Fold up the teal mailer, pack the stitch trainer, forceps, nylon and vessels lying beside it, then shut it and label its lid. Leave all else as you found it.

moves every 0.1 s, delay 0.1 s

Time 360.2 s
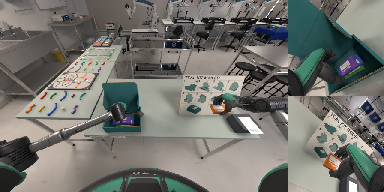C546 R607609336500600509501491600050t515513624i521578625m504578625r488578622l472574609e610581225 L467630337478598499503500400069t515495624i521411625m504411625r487412622l472409609e404580270 E500545

Rt502521496m500494499r499497500 L500501499e521528474
Le524527473
Le528526473
L500500499500500501500e531524473
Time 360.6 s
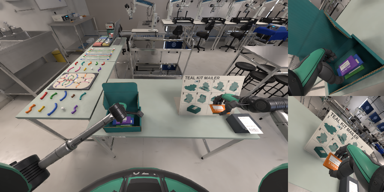C546 R607609336500600509501491600050t516514624i521578625m504578625r487578622l472574609e610580225 L467630337478598499503500400069t515495624i521411625m504411625r487412622l472409609e412591259 E500545

Rt501521497r501496499 Le535521473
Le529515479
hold
hold
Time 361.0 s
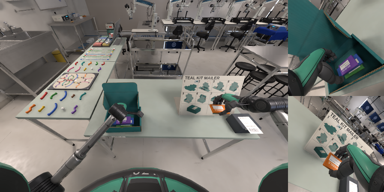C546 R607609336500600509501491600050t516513624i521578625m504578625r487577622l472574609e610580225 L467631337478597499503500400069t515495624i521411625m504411625r487412622l472409609e424600249 E500545

hold
R484505498499500500500 L489499489
R467511495498499500500t499522496r500497500 L477499478
R454515492498499500500 L467499469500500499500
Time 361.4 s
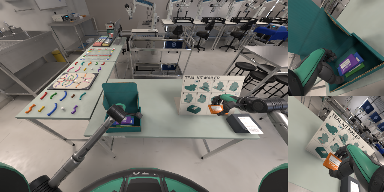C547 R603611335500600508501492600050t516513624i521578625m504578625r488577622l472574609e610581225 L464630334477597499503500400069t515495624i521411625m504411625r487412622l472409609e423600247 E500545

R449516492497498500500 L461498468499500498500
R448518492497498500500 L454499473499500495500
R448518493497499500500 L450500482498500491500
R448517493497499501500 L448500490498501488500
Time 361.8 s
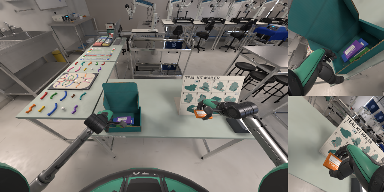C546 R583618332501600504499496600050t515513624i521578625m504578625r487577622l472574609e606585225 L448630323483598499503500400069t515495624i521411625m504411625r487412622l472409609e409594232 E500545

R447515492497499501500 L446499496498501486500
R447513492498499500500 L445499500498501485500
R446511491499499500500 L447499504497501484500
R446508491 L451499507497501483500
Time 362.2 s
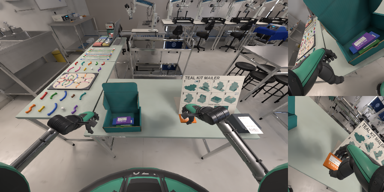C546 R561623329501600501498499600050t515513624i521578625m504578625r487577622l472574609e598591228 L426630321503600496500496400069t515495624i521411625m504411625r487412622l472409609e395581220 E500545

R445506491499499501500 L455498510498501482500
R445503492 L458498512498501482500e490490508
R446503492 L460499513498501482500
R446503491 L465499512498501484500
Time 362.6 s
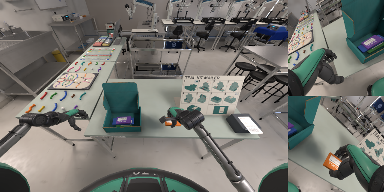C546 R538625325500600500497500600050t515513624i521578625m504578625r487577622l472574609e587598231 L409629326527596492497493400069t515495624i521411625m504411625r487412622l472409609e388572221 E500545

R445503491 L472498509498501487500
R445502493 L484498505499500492500
R444501495e468506518
R444500498e478502532
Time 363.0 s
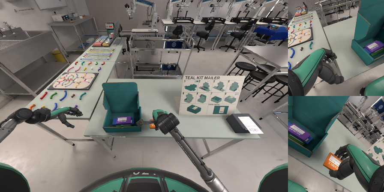C547 R516626322500600500497500600050t515513624i521578625m504578625r487577622l472574609e573603235 L400628329542590490495491401069t515495624i521411625m504411625r487412622l472409609e387573227 E500545

R445500501e484498543
R446500504e478496541
R445499505e466496530
R444498504499500501500e457495521
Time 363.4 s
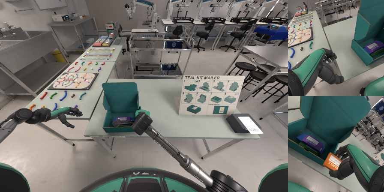C546 R492626323501600500496500600050t515513624i521578625m504578625r487578622l472574609e564603250 L400628329542590490495491401069t515495624i521411625m504411625r487412622l472409609e387573227 E500545

R444499504e459492523
R447499509e467486534
R454502516e475480542 L500500500
R471508527t499521496e486478541
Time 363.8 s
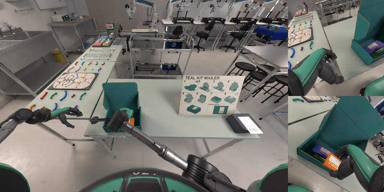C546 R470626326501600500497500600050t515513624i521578625m504578625r487577622l472574609e547599262 L400628329542590490495491400069t515495624i521411625m504411625r487412622l472409609e387573227 E500545

R487514534e496479536
R496522530e503483529
R499528521e505486522
R501529511e505490515
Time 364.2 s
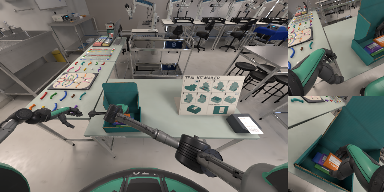C547 R464633337501600500497500600050t514513624i521578625m504578625r487578622l472574609e543591276 L400628329542590490495491401069t515495624i521411625m504411625r487412622l472409609e387573227 E500545

R502525506e504493510
R501521502e503494508
R501517501500500501500e502495507
R501510500e502496505
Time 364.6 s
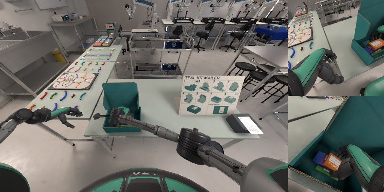C546 R464643340501600500497500600050t514513624i521578625m504578625r487578622l472574609e544587282 L400629329542590490495491401069t515495624i521411625m504411625r487412622l472409609e387573227 E500545

hold
hold
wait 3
R501499500
R501498500
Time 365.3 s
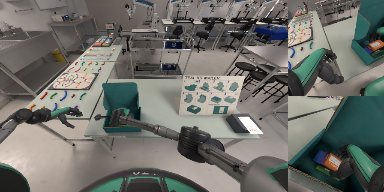C546 R464645340500600500497500600050t514513624i521578625m504578625r487578622l472574609e545586283 L400629329542590490495491401069t515495624i521411625m504411625r487412622l472409609e387573227 E500545

hold
Rt501521497i500489499
hold
hold
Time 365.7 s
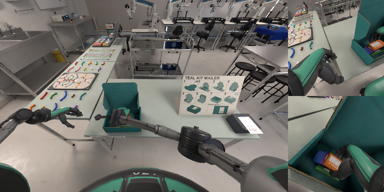C546 R464645340500600500497500600050t514513624i521578625m504578625r487578622l472574609e545586283 L400629329542590490495491401069t515495624i521411625m504411625r487412622l472409609e387573227 E500545

R500501500
R500503500e500498503
Re500497504
hold
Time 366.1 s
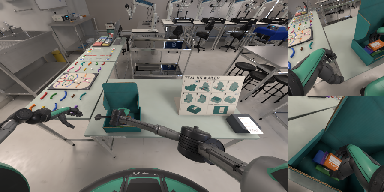C546 R464646340500600500497500600050t515513624i521578626m504578625r487578622l472574609e545586283 L400629329542590490495491401069t515495624i521411625m504411625r487412622l472409609e387573227 E500545

hold
R500502499
R500503499e500498503
Re500497504
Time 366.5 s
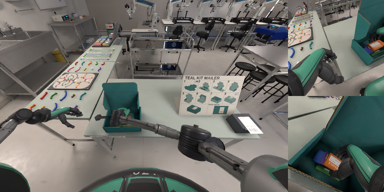C546 R464646340500600500497500600050t515513624i521578626m504578625r487578622l472574609e545585284 L400629329542590490495491401069t515495624i521411625m504411625r487412622l472409609e387573227 E500545

hold
R500502500
hold
R500500500500500500500
hold
R500500500
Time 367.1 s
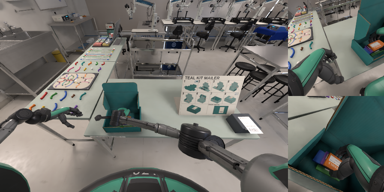C546 R464646340500600501497499600050t515513624i521578626m504578625r487577622l472574609e545585285 L400629329542590490495491401069t515495624i521411625m504411625r487412622l472409609e387573227 E500545

hold
Rt501518498i500491499m500496500
Rt500508500i500496500m500498500r500499500
Rt500499500i500501500m500501500r500501500
Rt500499500i500501500l500501500
Rt500499500i500502500m500502500r500502500l500503500
Rt500498500i500502500m500503500r500503500l500504500
Rt500496500i500505500m500505500r500505500l500506500
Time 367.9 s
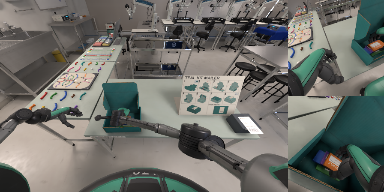C546 R464646340500600501497499600054t515511624i521580626m504579625r487579622l472575609e545585285 L400629329542590490495491401069t515495624i521411625m504411625r487412622l472409609e387573227 E500545

Rt500493500i500508500m500510500r500510500l500514500
Rt500495500m500507500l501510500
Rr500505499
Rl500502499
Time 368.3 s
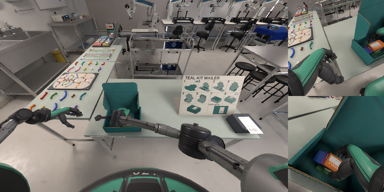C546 R464646340500600500497500600067t515505624i521587626m504588625r487588622l472589609e545585285 L400629329542590490495491401069t515495624i521411625m504411625r487412622l472409609e387573227 E500545

hold
R500499500t500501500
R500492500e502495505
R500483499e505490512
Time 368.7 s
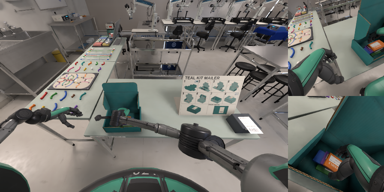C546 R464646340500600500497500600069t515505624i521588626m504588625r487589621l473587610e545585285 L400629329542590490495491401069t515495624i521411625m504411625r487412622l472409609e387573227 E500545

R500471496e508484518
R501464491499500500500e510484517
R501463481e510489511
R501469469e509497504
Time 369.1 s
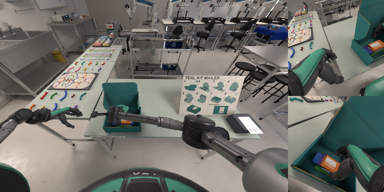C546 R464634337500600500497500600068t515505624i521588626m504588625r487589621l473587610e549579290 L400629329542590490495491401069t515495624i521411625m504411625r487412622l472409609e387573227 E500545

R501478463
R501487464
R501494476
hold
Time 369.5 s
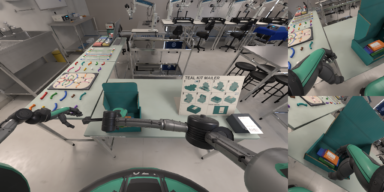C546 R465626323499600500497500600068t515505624i521588626m504588625r487589621l473587610e552580291 L400628329542590490495491401069t515495624i521411625m504411625r487412622l472409609e387573227 E500545

hold
R500500500
hold
R501500499 L501500500
R503500499 L503500499 B500502500
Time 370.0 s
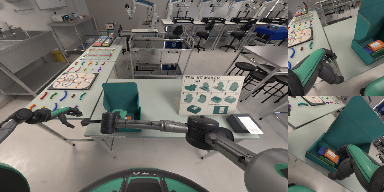C546 R465625322500600500497500600068t515505624i521588626m504588625r487589621l473587610e552580290 L400629329542590490495491401069t515495624i521411625m504411625r487412622l472409609e387573227 E500545

R505500499 L505499499 B501504501
R506500499 L506500500 B501506501
R507500499 L507501500 B502507501
R510500499500501500500 L510500500500501500500 B502509501
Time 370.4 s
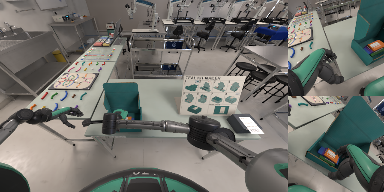C546 R466625322500600500497500600068t515505624i521588626m504588625r487589621l473587610e554580290 L401628329542590490495491401069t515495624i521411625m504411625r487412622l472409609e387573227 E500545

R512499498 L512499499 B502511502
R514500498 L514500499 B502512502
R514500497 L515500498 B503513502
R515500498e514498501 L515500498 B503514502
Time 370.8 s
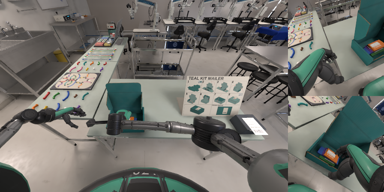C546 R471625321499600500497500600068t515505624i521588626m504588625r487589621l473587610e558581289 L406628328541590490494491401069t515495624i521411625m504411625r487412622l472409609e387573226 E500545

R517500499500501499500 L517499499500501499500 B503516502
R517499498 L518500499 B503516503
R518500497 L518500499 B503516503
R518500497 L518500498 B503517503
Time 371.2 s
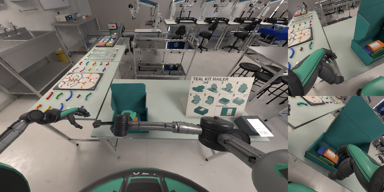C546 R478625320500600500498500600068t515505624i521588626m504588625r487589621l473587610e565581289 L413628328542590489493491401069t515495624i521411625m504411625r487412622l472409609e388574225 E500545

R519500496500501500500 L519499498500501500500 B503517502
R518499497 L519500498 B503517502
R518500497 L518500499 B503517503
R518500497e518496497 L518499498 B504517503
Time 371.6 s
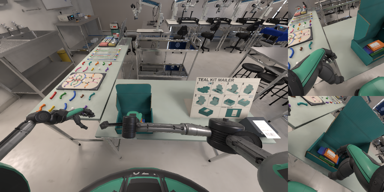C546 R486625319500600500499500600068t515505624i521588626m504588625r487589621l473587610e572581288 L421629327542590489492491401069t515495624i521411625m504411625r487412622l472409609e389575225 E500545

R517500497e517496498 L517499498 B504515502
R516499498500501500500e516496497 L517499499500501500500 B503514502
R516500497 L516500499 B502514502
R514499497 L514499498 B502513502
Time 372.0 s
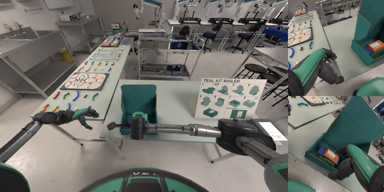C547 R493626318500600500500500600068t515505624i521588626m504588625r487589621l473587610e579580286 L428629326542590488492491401069t515495624i521411625m504411625r487412622l472409609e390576225 E500545

R512500497 L512500498 B502511502
R510500498 L511500499 B502509502
R510500499 L509499499 B502508501
R508500499 L508500499 B502507501
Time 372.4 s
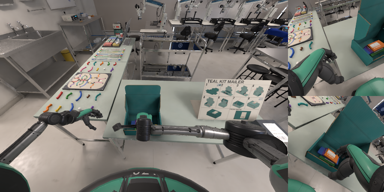C546 R498626317500600500500500600068t515505624i521588626m504588625r487589621l473587610e585579284 L433629326542590488491491401069t515495624i521411625m504411625r487412622l472409609e391577225 E500545

R505500499 L506500499 B501505501
R502500499
B500501500
R502499500
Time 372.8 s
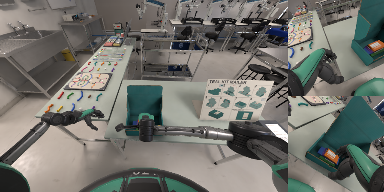C546 R500626316500600500500500600068t515505624i521588626m504588625r487589621l473587610e587579283 L435629325542590488491491401069t515495624i521411625m504411625r487412622l472409609e391578225 E500545

hold
hold
hold
hold
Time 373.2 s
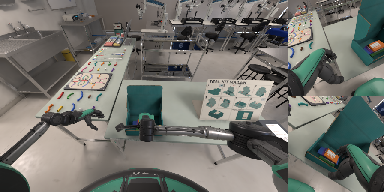C546 R500626317500600500500500600068t515505624i521588626m504588625r487589621l473587610e586579283 L435629325542590488492491401069t515495624i521411625m504411625r487412622l472409609e391578225 E500545

hold
Re498511489
Re496521479
Re494526473
Re493524472
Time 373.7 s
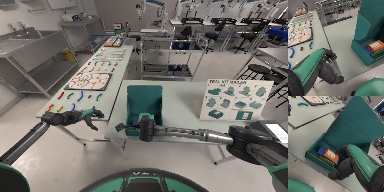C546 R500626317500600500500500600068t515505624i521588626m504588625r487589621l473587610e586583279 L435629325542590488492491401069t515495624i521411625m504411625r487412622l472409609e391578225 E500545

Re491523472
Re489521471
R501501500e489520472
Re492512482
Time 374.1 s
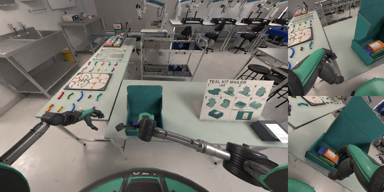C546 R500626317500600499500501600068t515505624i521588626m504588625r487589621l473587610e582592268 L435629325542590488492491401069t515495624i521411625m504411625r487412622l472409609e391578225 E500545

hold
hold
hold
R501493496507499500500t500503500i500498500m500497500r500496500l499500499 L502501506496498497500t500503500i500497500m500497500r500496500l500497499
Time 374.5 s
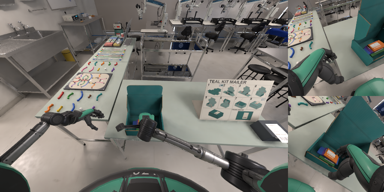C546 R500626317500600500500500600068t515505624i521588626m504588625r487589621l473587610e580595263 L435629325542590488492491401069t515495624i521411625m504411625r487412622l472409609e391578225 E500545

R501486491513499500500t500509500i500493500m500491500r500490500l499495499 L504501512492496494500t500509500i500491500m500491500r500490500l500492497
R501482487516498500500t500512500i500489500m500488500r500487500l499492499 L505502516489494491500t500514499i500489500m500486500r500488500l500492496
R502480486518498501500t500510500i500489500m500490500r500495500l500494499 L506502517488493491500t500514499i500487499m500486500r500489500l500492496
R502480486519498501500t500503500i500496500m500495500r500495500l500499499 L506503518487493491500r500492500l500493496
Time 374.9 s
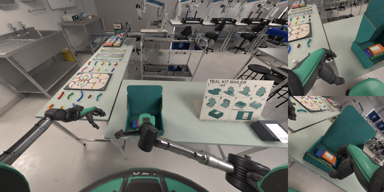C546 R501621314500599515499485599054t515513624i521582626m504581625r487580621l473581610e583595261 L437629329549585482495482402085t515503624i521403625m504403625r487403622l473404607e392580232 E500545

R502479487519498501500t500503500i500497500m500498500l500498500 L506502518488494491500t500504499i500495499r500494500
R501479490518498500500t501505499i500496499m500498500 L506502517488494490500l499494497
R501482493514499500500t500501500i500498500m500499500e506496500 L505502516489494491500
R500489497508499500500t500504500i500497500m500498500e503497502 L503502510493496495500
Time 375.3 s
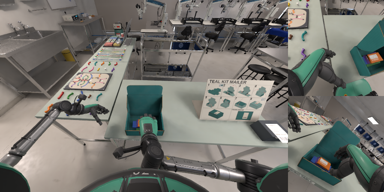C546 R501612310498591540496460591042t515518624i521575626m504575625r487576621l472578609e588594258 L440630336562573472500465406096t515512623i521394624m504394625r487394622l473400604e396584243 E500545

Rt500499500i500501500m500501500 Ll499498499
R500500500500500500500t500499500 L500500500
Rm500501500 L500499500500499500500
hold
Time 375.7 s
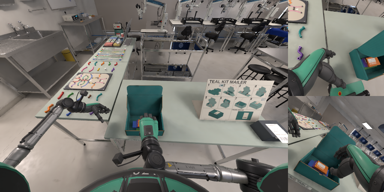C546 R501609310497588547495453588040t515520624i521574625m504575625r487575621l472577609e589593258 L441630338566569470502459409096t515512623i521394624m504394625r487393622l472396602e397585246 E500545

L500500500500500500500
hold
R500488507503499500500 L501500504497499498500
R499471517507498500500 L504501510492496494500
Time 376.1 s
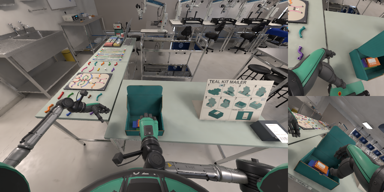C546 R501609310497588547495453588041t515519624i521575625m504575625r487575621l472577609e589594258 L441630339567568470502458409096t515512623i521394624m504394625r487393622l472396602e397585246 E500545

R497461530 L506502515489494492500
R496462540499499500500e487493529 L506503517488494491500
R495465545495500500500e483492533 L506504517488494491500
R495466545494500500500e480490532 L507504517487493491500
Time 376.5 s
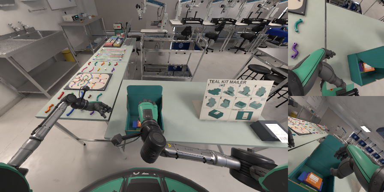C546 R500594323497587550494450587042t515519624i521575625m504575625r487575621l472577609e586592266 L443631344576555466503444417096t515512623i521394624m504394625r487393622l472396602e401586254 E500545

R495466545494500500500e478489531 L508503516487493491500
R496466545494500500500e477486531 L509502516487494491500
R496472543494500500500e479485529 L512502516487494492500
R496480542494500500500 L514502516487494493500
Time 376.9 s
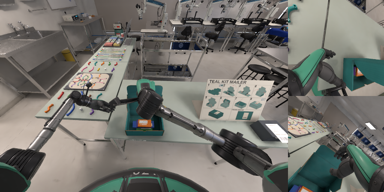C546 R498581341497591541494459591042t515519624i521575625m504575625r487575621l472577609e577587279 L447631351586537464501429429096t515512623i521394624m504394625r487393622l472396602e408586265 E500545

R497496532496500500500 L521502515486495495500
R499513518 L528500514485497496500
R500525507500500500500 L533498511486498498500
R501528502 L532497509488499500500
